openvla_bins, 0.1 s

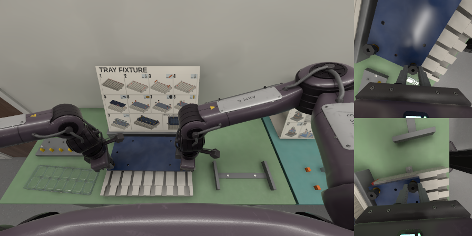R 39 185 598, -1 58 81, -12 81 -58, 25. L -277 184 598, 0 59 81, 37 75 -55, 26. Base. Head 0 54. Camera 675, 0 -59 -81

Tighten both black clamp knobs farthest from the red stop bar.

128 128 128 128 143 151 93 128 128 128 128 142 150 96 128 128 128 128 128
